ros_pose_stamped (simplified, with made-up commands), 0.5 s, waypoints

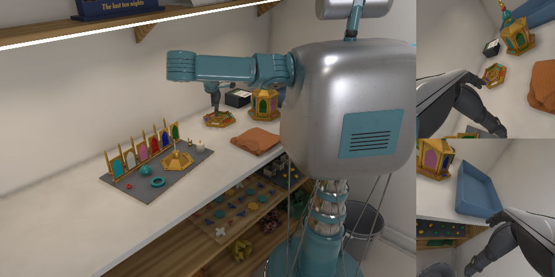R 399 -253 142, 0 0 -100, 100 0 0, 96, tips 15 -12 123, 21 106 124, 4 106 125. L 355 411 179, 0 0 -100, -100 5 0, 96, tips 15 12 123, 21 -106 124, 4 -106 125. Base. Camera -878 512 733, 87 -4 -50, -8 -100 -6
right_pose: {position: {x: 0.3993, y: -0.2535, z: 0.1418}, orientation: {x: 0.707, y: 0.707, z: 0.000, w: 0.000}}
right_gripper: {position: 0.0960}
right_thumb: {thumb_x: 0.0150, thumb_y: -0.0120, thumb_z: 0.1231}
right_index: {index_x: 0.0212, index_y: 0.1056, index_z: 0.1243}
right_middle: {middle_x: 0.0040, middle_y: 0.1063, middle_z: 0.1253}
left_pose: {position: {x: 0.3552, y: 0.4106, z: 0.1791}, orientation: {x: 0.688, y: -0.726, z: -0.002, w: 0.000}}
left_gripper: {position: 0.0960}
left_thumb: {thumb_x: 0.0152, thumb_y: 0.0120, thumb_z: 0.1231}
left_index: {index_x: 0.0212, index_y: -0.1057, index_z: 0.1242}
left_middle: {middle_x: 0.0041, middle_y: -0.1062, middle_z: 0.1253}
base: {forward: 0.0000, left: 0.0000, turn_left: 0.000}

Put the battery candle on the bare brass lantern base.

right_pose: {position: {x: 0.3991, y: -0.2534, z: 0.1414}, orientation: {x: 0.707, y: 0.707, z: 0.000, w: 0.000}}
left_pose: {position: {x: 0.3255, y: 0.4438, z: 0.1860}, orientation: {x: 0.603, y: -0.798, z: 0.000, w: 0.002}}
left_gripper: {position: 0.0689}
left_thumb: {thumb_x: 0.0154, thumb_y: -0.0067, thumb_z: 0.1246}
left_index: {index_x: 0.0211, index_y: -0.0861, index_z: 0.1257}
left_middle: {middle_x: 0.0042, middle_y: -0.0864, middle_z: 0.1253}
base: {forward: -0.0001, left: 0.0001, turn_left: 0.000}
